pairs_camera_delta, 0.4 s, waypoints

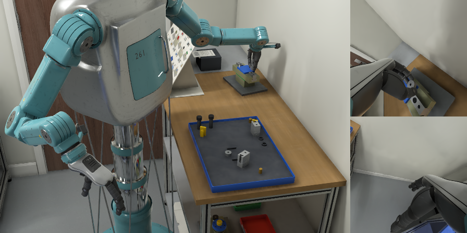R -188 217 1176, 1 85 52, 86 26 -44, 96, tips 15 -12 123, 21 106 124, 4 106 125. L 374 -240 2174, 1 85 52, 14 51 -85, 20, tips 15 -30 124, 24 -64 125, 6 -65 125. Base. Camera 1888, -1 -85 -52

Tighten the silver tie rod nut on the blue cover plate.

R: position x=+0 y=+0 z=+0 | L: position x=-1 y=+1 z=+1 rotation rx=+0.2 ry=+43.8 rz=+27.0 grip=-19 thumb thumb_x=+3 thumb_y=-30 thumb_z=-14 index index_x=-2 index_y=+14 index_z=-6 middle middle_x=-1 middle_y=+17 middle_z=-8 | base forward=+0 left=+0 turn_left=+0.0
